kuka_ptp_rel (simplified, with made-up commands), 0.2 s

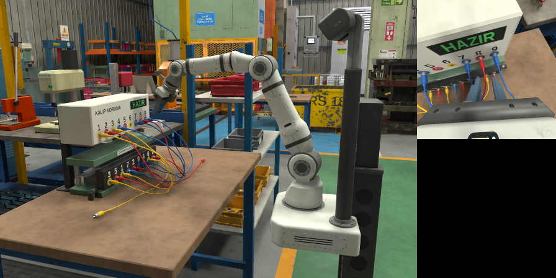R joints 10 20 76 -2 51 5, 714 -119 1144, 53 -12 -84, -24 -97 -1, 26. Torso joints 402. Base. Camera 54 1419 1381, 26 -94 -22, -96 -26 -1

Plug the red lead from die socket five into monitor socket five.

PTP_REL {A1 2.30, A2 -2.69, A3 4.01, A4 -4.30, A5 -0.91, A6 7.64}
